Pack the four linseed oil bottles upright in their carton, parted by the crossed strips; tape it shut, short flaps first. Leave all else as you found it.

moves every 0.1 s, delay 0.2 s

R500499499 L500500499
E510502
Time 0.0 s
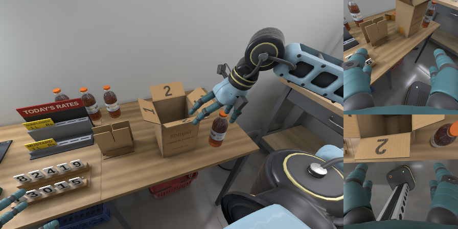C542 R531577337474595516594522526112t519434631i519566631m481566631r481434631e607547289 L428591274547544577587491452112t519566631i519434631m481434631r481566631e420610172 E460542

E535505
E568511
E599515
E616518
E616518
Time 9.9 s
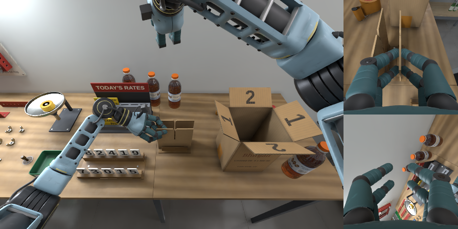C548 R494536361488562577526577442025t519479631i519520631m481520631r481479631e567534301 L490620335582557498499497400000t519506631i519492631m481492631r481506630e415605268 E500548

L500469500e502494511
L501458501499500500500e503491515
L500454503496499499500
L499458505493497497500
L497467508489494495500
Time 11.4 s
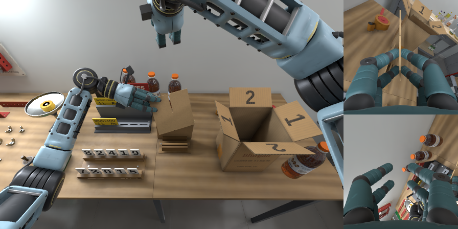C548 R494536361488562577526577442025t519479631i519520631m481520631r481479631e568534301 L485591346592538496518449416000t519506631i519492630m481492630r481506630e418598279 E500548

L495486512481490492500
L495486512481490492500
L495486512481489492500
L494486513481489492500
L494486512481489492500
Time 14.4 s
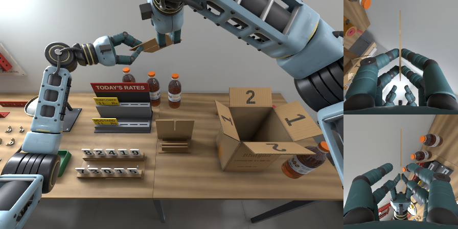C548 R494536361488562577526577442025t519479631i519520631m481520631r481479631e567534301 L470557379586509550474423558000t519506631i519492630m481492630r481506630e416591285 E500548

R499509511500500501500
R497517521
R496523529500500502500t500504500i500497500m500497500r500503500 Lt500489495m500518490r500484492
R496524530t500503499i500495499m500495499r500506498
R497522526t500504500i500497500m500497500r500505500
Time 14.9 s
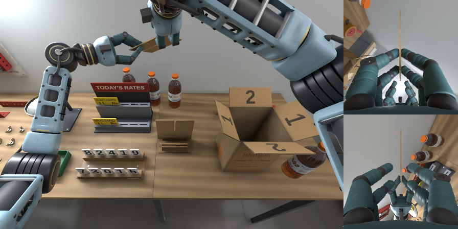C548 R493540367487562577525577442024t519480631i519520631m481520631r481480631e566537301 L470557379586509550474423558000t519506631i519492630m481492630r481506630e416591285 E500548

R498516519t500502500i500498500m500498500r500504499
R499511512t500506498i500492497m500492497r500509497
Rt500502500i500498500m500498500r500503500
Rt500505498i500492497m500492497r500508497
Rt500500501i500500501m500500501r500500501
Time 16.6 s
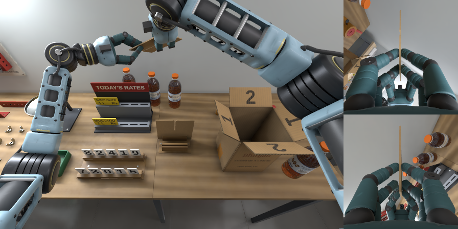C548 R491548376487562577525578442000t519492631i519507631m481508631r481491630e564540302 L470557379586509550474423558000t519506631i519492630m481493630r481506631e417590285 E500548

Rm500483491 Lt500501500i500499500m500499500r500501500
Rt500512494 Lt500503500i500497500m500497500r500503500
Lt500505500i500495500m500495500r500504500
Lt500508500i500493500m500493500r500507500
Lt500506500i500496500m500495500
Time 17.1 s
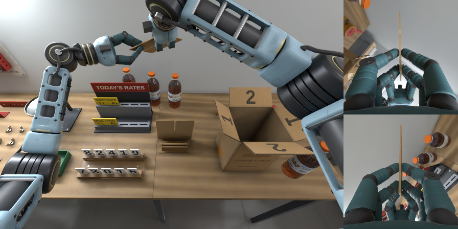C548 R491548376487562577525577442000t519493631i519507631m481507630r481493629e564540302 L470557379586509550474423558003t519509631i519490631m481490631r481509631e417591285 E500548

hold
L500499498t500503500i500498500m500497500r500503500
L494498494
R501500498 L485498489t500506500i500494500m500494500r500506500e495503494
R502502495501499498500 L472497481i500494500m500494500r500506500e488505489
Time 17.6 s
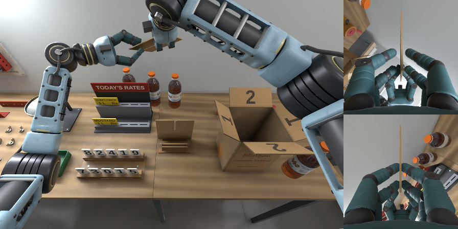C548 R491548376487562577525578442000t519493631i519507631m481507630r481493629e564540302 L470557379586509550474423558016t519516631i519484631m481484631r481516631e416591285 E500548

R503504491502497495500 L464496476501501501500t500505500i500494500m500494500r500506500
R504509485504493490500 L468499476505502504500t500505500i500494500m500495500r500505500
R506512480506490486500 L480502480509504508500t500506500i500494500m500494500r500506500
R507515476507489483500 L496507486513506511500i500495500r500505500
R509516475507488482500 L507510491515507514500t500504500i500496500m500495500r500505500
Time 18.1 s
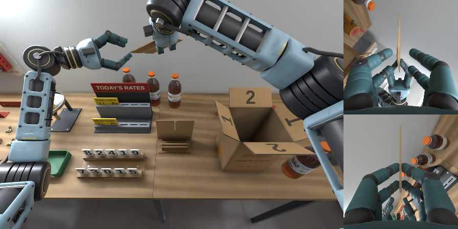C548 R492550373487561578533577446000t519493631i519507631m481507630r481493629e568541302 L459557371586510550477420556032t519524631i519476631m481476631r481523631e410593279 E500548

R509517475506488482500 L512512493516508515500i500497500
R509517475506488481500 L513512493517508515500
R508516474505488481500 L513512493517508514500
R507516474504489480500 L513512493517509514500
R507516474504489480500 L512512493517509514500
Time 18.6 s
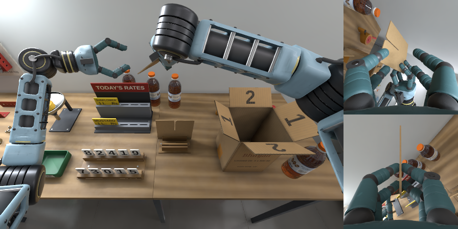C548 R495556364489556582558571460000t519493631i519507631m481507630r481493629e574542301 L460561368588516544497409540041t519529631i519472631m481471631r481529631e409593279 E500548

R507516475503489480500 L512512493517509514500
R508516475503489480500 L512512492517509513500
R508516475502490480500 L512512492518510513500
R508516474502490479500 L511512492518511513500
R507516474501490479500 L511512492518511513500
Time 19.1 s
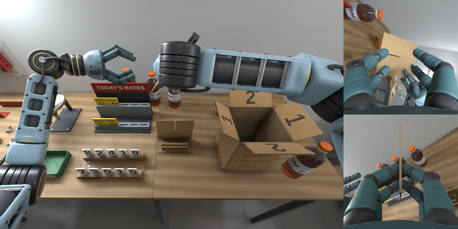C548 R498564352491553584584550477000t519493631i519507631m481507630r481493629e579541299 L466567365590524537521403512042t519529631i519471631m481471631r481529631e410593279 E500548

R507516475500491479500 L511512492517511512500
R507515475500491479500 L510512491517511512500e505501502
R507515475499491479500i500482490 L510512491517511511500
R507516475499491479500 L510512491517512511500
R506520479499493482500 L510512492517512511500
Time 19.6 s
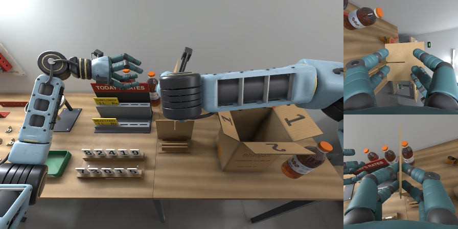C548 R501570343495554584596525490000t519493631i519507631m481507630r481493629e580539299 L470572362590531530537408485042t519529631i519471631m481471631r481529631e410593280 E500548

R505523484499495486500 L510512492517512511500
R503522491 L509512491517513510500
R502519495 L509511491517513510500
L508511491517514509500
R501505498 L509511491518514509500
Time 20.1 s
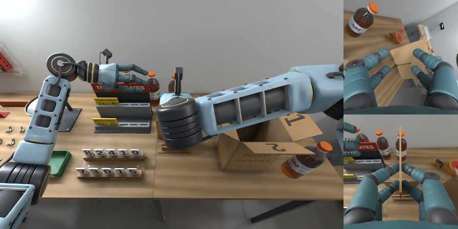C548 R503579336500555583600501499000t519493631i519507631m481507630r481493629e578538299 L474578359589539523545422456042t519529631i519471631m481471631r481529631e411593280 E500548

L508511491517514509500
L508511490517514509500
R500500499 L507511490517514509500
L507511490517515508500
L507511491517515508500
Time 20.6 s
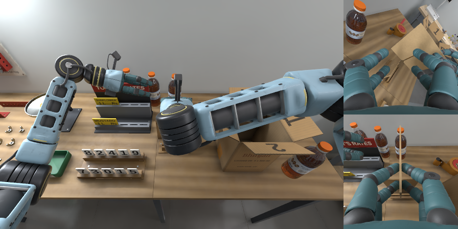C548 R503582335500556583600500499000t519493631i519507631m481507630r481493629e577539300 L477584355587546515542445428042t519529631i519471631m481471631r481529631e411593280 E500548

L507510491516516507500
L506511491516516507500
L506511490516516507500
L506511490516516507500
L506510490516516507500
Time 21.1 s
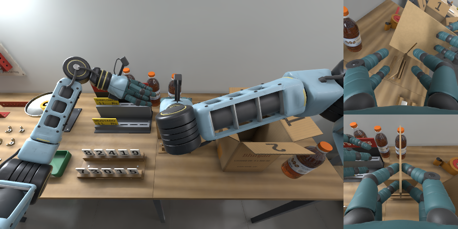C548 R503582335500556583600500499000t519493631i519507631m481507630r481493629e577539300 L480589351585553508528469409042t519529631i519471631m481471631r481529631e412592281 E500548

L505510490516517506500e505500503
L505510491515516506500
L504508492512514504500
L503506494509510504500
hold
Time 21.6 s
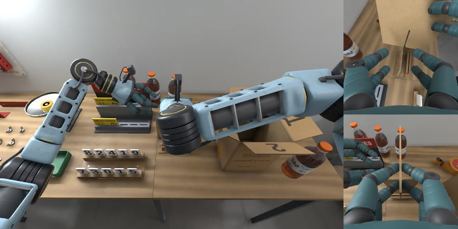C548 R503582335500556583600500499000t519493631i519507631m481507630r481493629e577539300 L481593348581559502508492401042t519529631i519471631m481471631r481529631e412592281 E500548

L501501498503502501500
L501500498501501500500
hold
hold
hold
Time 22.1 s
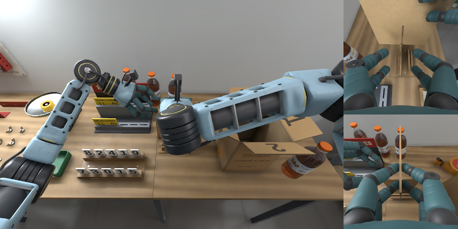C548 R503582335500556583600500499000t519493631i519507631m481507630r481493629e577539300 L482595347579561499499500400042t519529631i519471631m481471631r481529631e413592282 E500548

R501501499
R501503499
R501507500500500499500
R501510500
R500512500
R500513500
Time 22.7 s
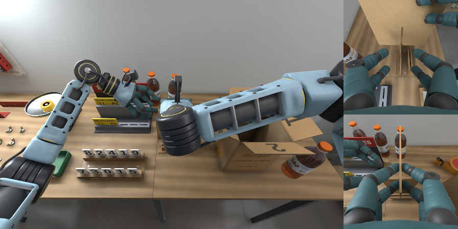C548 R503584336501556583600500499000t519493631i519507631m481507630r481493629e577540300 L482595347579561499499500400042t519529631i519471631m481471631r481529631e413592282 E500548

R501514499
R501515499i500481489m500484492r500513494
R501519499
R501524499
R501527499
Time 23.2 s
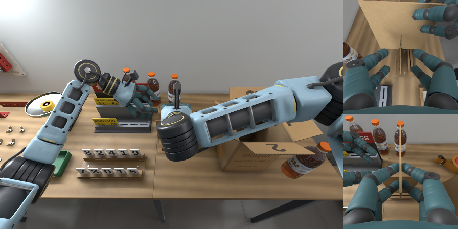C548 R503589336501556583600499499000t519493631i519506631m481507630r481493629e576543300 L482595347579561499499500400042t519529631i519471631m481471631r481529631e413592282 E500548

R501528499
R500526499e497509502
R500524499
R500522499
R501522499
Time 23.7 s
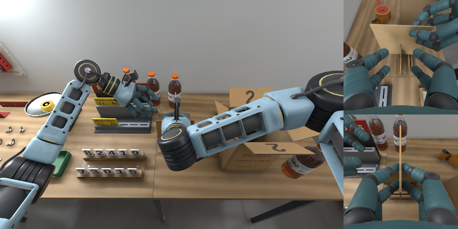C548 R503601336501556583600499499000t519493631i519506630m481506630r481493629e575548301 L482595347579561499499500400042t519529631i519471631m481471631r481529631e413592282 E500548

R501522499
R501521499
R501518499
R501513499
hold
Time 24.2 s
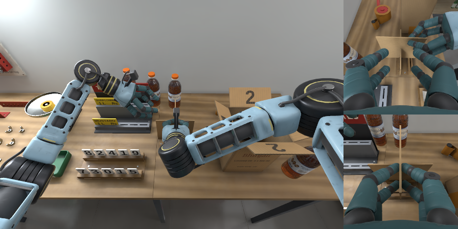C548 R503611336501556583600499499000t519493631i519506630m481506630r481493629e573553302 L482595347579561499499500400042t519529631i519471631m481471631r481529631e413592282 E500548

R501503498
hold
hold
hold
Rt500506497i500490495m500492496r500507497
Rt499500500i500500501m500501500r500501500
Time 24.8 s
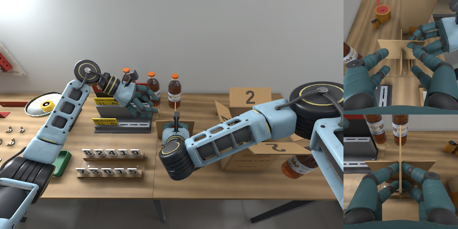C548 R503613336501556583600500499000t518492631i519507631m481507631r481492630e573554302 L482595347579561499499500400042t519529631i519471631m481471631r481529631e413592282 E500548

Rt500498500i500502500m500502500r500498500
Rt500496500i500504500m500504500r500496500
Rt500492500i500509499m500508500r500491500
Rt500492500m500508500r500491501
Rt500495500i500506500r500496501
Rr500499501
R500497496t500499500i500502500m500502500r500499500
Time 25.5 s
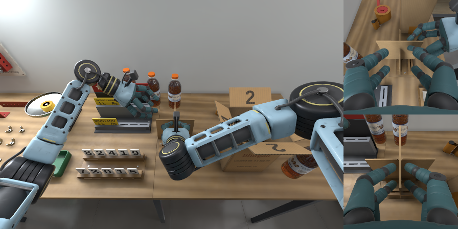C548 R503613336501556583600499499015t518484631i519515631m481515631r481484630e573554302 L482595347579561499499500400042t519529631i519471631m481471631r481529631e413592282 E500548

R500493490r500499500e499493501
R500488482t500497500i500503500m500503500r500497500e494483501 Le501500502
R500482473e490471502
R500480470t500497500i500503500m500503500r500497500e487471501
R500481472e487473500
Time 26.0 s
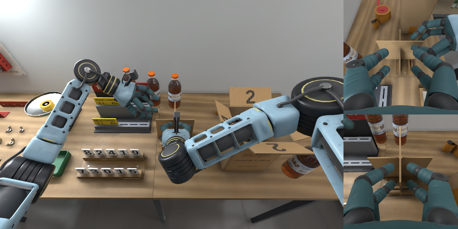C548 R503610332501556583600500500021t518481631i519519631m481519631r481482631e572551302 L482595347579561499499500400042t519529631i519471631m481471631r481529631e413592282 E500548

R501487480e490482499
R501493489
hold
hold
hold
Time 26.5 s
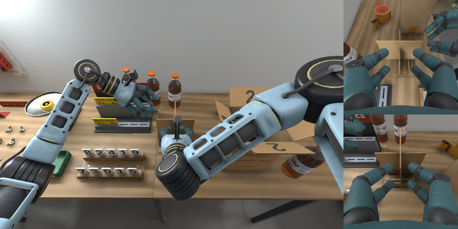C548 R503604324501556583600500499026t518479631i519521631m481521631r481479631e567541302 L482595347579561499499500400042t519529631i519471631m481471631r481529631e413592282 E500548

hold
hold
R500496499e501497500 L500496499e501496501
R500490499e501491500 L500490499e501490501
R500482499e501483500 L501482499e501482501
R501475498e501476500 L501475499e501476502
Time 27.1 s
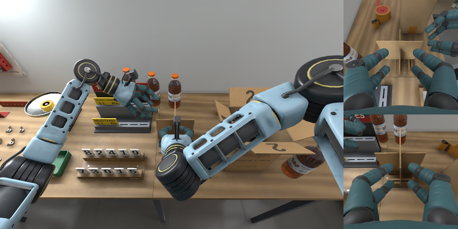C548 R503604324501556583600499499026t518479631i519521631m481521631r481479631e567542302 L482595347579561499499500400042t519529631i519471631m481471631r481529631e413592282 E500548

R501470498e502472499 L501469498e501473502
R501469499e503472499 L501468498e501472503
R500472499e502474500 L501472499e501473502
R500474499e501475500 L501474499e501474501
R501475499e501475500 L500475499e501474501
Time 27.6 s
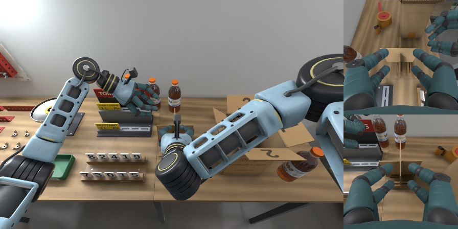C548 R503602324501556583600500499026t518479631i519521631m481521631r481479631e568541302 L482593347579561499499500400042t519529631i519471631m481471631r481529631e413592283 E500548

R501474499e501474500 L500474498e501474501
R501474499e501474500 L500474498e501474501
R501474499e501475500 L501474498e501474501
R501474499e501475500 L501474499e501474501
R501475499e501475500 L501475499e501474501
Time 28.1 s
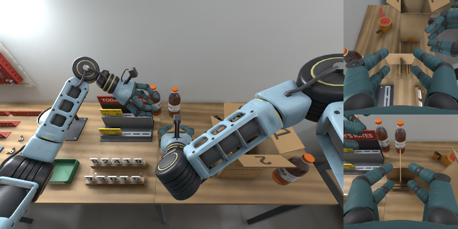C548 R503602324501556583600500499026t518479631i519521631m481521631r481479631e568541302 L482593347579561499499500400042t519529631i519471631m481471631r481529631e413592282 E500548

R500475498e500475500 L501475499e501474501
R500476498e500475500 L501476499e501475500
R500480498e499478501 L501479499e501476499
R501487499e500484501 L500486498e501482499
hold
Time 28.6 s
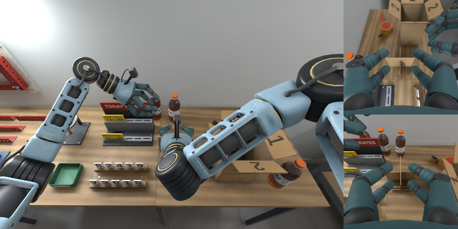C548 R503603324501556583600500499026t518479631i519521631m481521631r481479631e567541302 L482594347579561499499500400042t519529631i519471631m481471631r481529631e413592282 E500548

hold
L501499499
hold
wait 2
B499496494
B496486480
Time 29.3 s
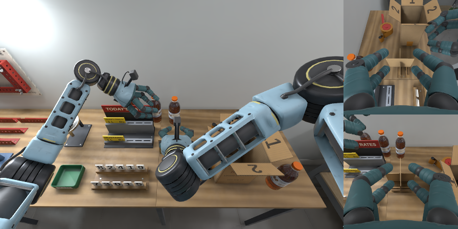C548 R503605324501556583600499499026t518479631i519521631m481521631r481479631e567542302 L482595347579561499499500400042t519529631i519471631m481471631r481529631e413592281 E500548

B492474461
B488465447
B486461440
B487462443
B490470455
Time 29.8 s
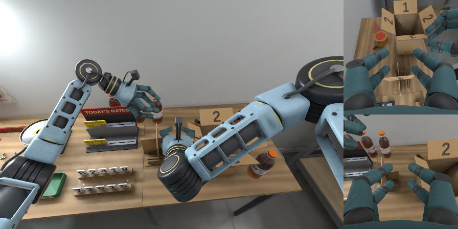C548 R504605323501556583600500499026t518479631i519521631m481521631r481479631e569542301 L483595346579561499499500400042t519529631i519471631m481471631r481529631e414592281 E500548

B494482473
B500493488
B511496489
B523493478
B534487465
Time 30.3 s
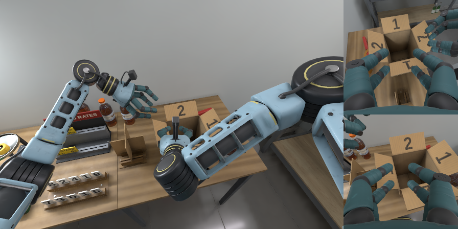C548 R502604324501556583600500499026t518479631i519521631m481521631r481479631e565542303 L481595347579561500499500400042t519529631i519471631m481471631r481529631e411592282 E500548

B541482456
B545479452
B545479452
B540482457
B532486466
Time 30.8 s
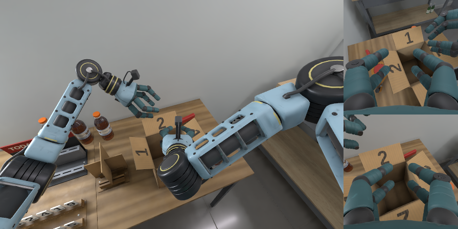C548 R503605324501556583600500499026t518479631i519521631m481521631r481479631e567542301 L482595346579561499499500400042t519529631i519471631m481471631r481529631e412592280 E500548

B521491477
hold
hold
hold
hold
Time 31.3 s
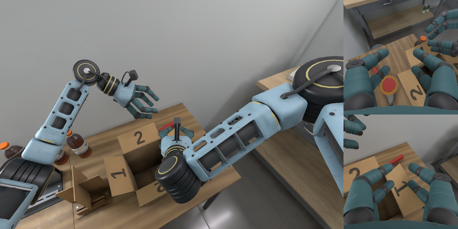C548 R503604322501556583600500499026t518479631i519521631m481521631r481479631e566542301 L482595345579561499499500400042t519529631i519471631m481471631r481529631e412592280 E500548

hold
hold
hold
R501499498
hold
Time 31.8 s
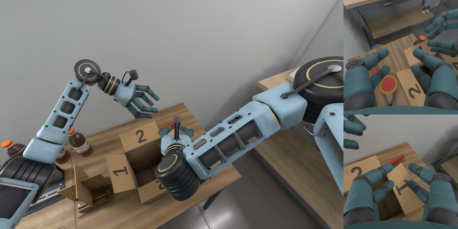C548 R503605324501556583600500499026t518479631i519521631m481521631r481479631e567542302 L482595347579561499499500400042t519529631i519471631m481471631r481529631e413592281 E500548

hold
hold
hold
hold
R500494500498498499500 L495496500502500503500t500499500i500501500m500501500r500499500
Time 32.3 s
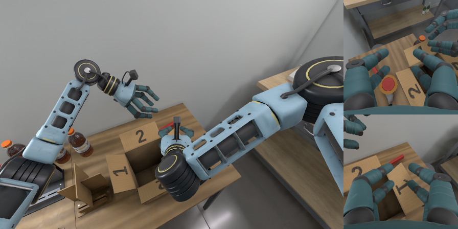C548 R503604324501556583600499499026t518479631i519521631m481521631r481479631e567542302 L482595347579561499499500400042t519529631i519471631m481471631r481529631e413592282 E500548

R498487499495496498500 L487491501505500506500i500501500m500500501
R496476500491492496500 L476483503509501510500t500495499i500507499m500506499r500493499
R494469501487489495500 L467477505513501514500t500496500i500504500m500504500r500495500
R495463504486486494500 L461473506515501516500t500497499i500505499m500505499r500495499
R497463505486484493500 L458472507516501518500t500493498i500511497m500511497r500489497
